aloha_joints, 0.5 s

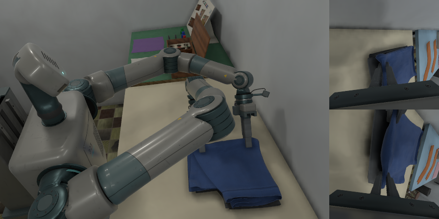R joints 104 -12 -112 81 111 -104 94, 506 51 65, -8 -57 -82, -11 -81 58, 14. L joints 89 28 -91 78 -63 65 36, 691 26 65, -8 -57 -82, -11 -81 57, 13. Torso joints 568. Base. Camera 314 -546 810, 8 76 -64, 98 -19 -10
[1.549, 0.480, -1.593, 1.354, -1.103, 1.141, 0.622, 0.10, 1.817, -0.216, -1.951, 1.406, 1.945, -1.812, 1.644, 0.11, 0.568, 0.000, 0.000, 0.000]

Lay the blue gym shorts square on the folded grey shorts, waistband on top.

[1.512, 0.509, -1.575, 1.344, -1.084, 1.133, 0.568, 0.05, 1.789, -0.270, -1.971, 1.331, 1.935, -1.834, 1.627, 0.06, 0.568, 0.000, 0.000, 0.000]
